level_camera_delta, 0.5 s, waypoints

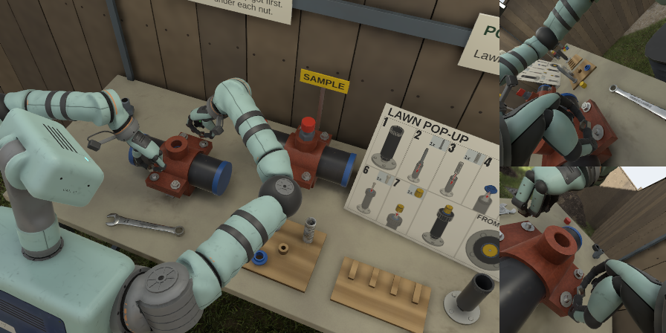R -134 908 857, 0 100 0, -88 0 48, 6, tips 15 25 91, 16 50 92, 6 38 53. L -254 909 738, 0 100 0, -95 0 32, 7, tips 16 -25 90, 16 -51 91, 6 -38 53. Base. Camera 1018, 0 77 63, 100 1 0

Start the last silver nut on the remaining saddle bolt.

R501519500499499500494t501507497i500493496m500500500 L501518500500500500493t500494498i501508496m500500500 B500500500
